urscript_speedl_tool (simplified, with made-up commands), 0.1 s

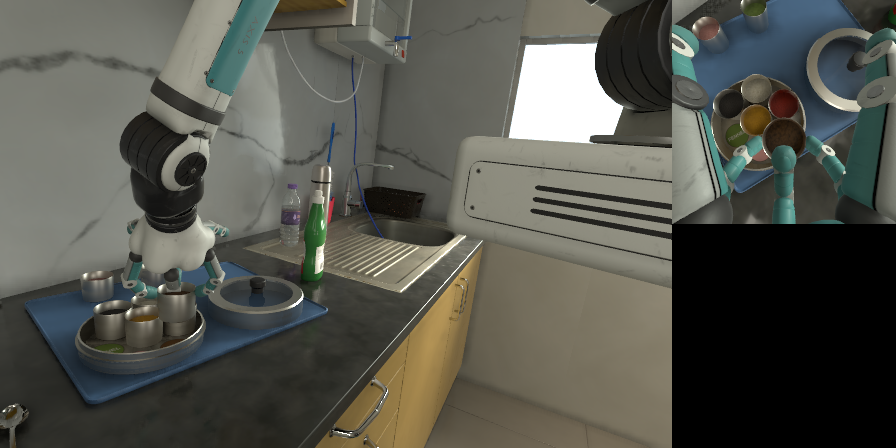R -223 239 559, -17 83 53, 76 45 -46, 100, tips 0 -118 127, 112 -36 130, 21 28 147, 12 -17 93, -33 -11 147. Base. Camera 1204, 2 22 98, 100 -9 0

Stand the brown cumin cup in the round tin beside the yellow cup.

speedl(in_tool([-0.010, 0.019, 0.030, 0.00, 0.00, 0.00]), a=5)
rq_move(119)
set_thumb([0.000, 0.000, 0.000])
set_index([0.000, 0.000, 0.000])
set_middle([0.000, 0.000, 0.000])
set_ring([0.000, 0.000, 0.000])
set_little([0.000, 0.000, 0.000])
set_base([0.000, 0.000, 0.00])
